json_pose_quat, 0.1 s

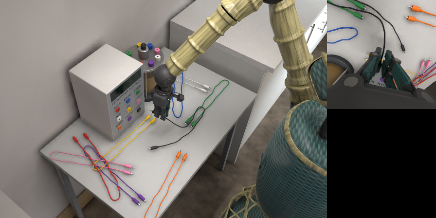R 641 -98 133, 5 0 -100, 18 98 1, 12. Base. Camera 357 805 1283, 19 -62 -76, -95 -31 2
{"arm": {"position": [0.641, -0.098, 0.133], "rotation": [0.024, 0.092, 0.995, 0.003], "gripper": 0.012}, "base": [0.000, 0.000, 0.000]}

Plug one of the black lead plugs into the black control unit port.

{"arm": {"position": [0.652, -0.105, 0.090], "rotation": [0.030, 0.153, 0.988, -0.001], "gripper": 0.000}}
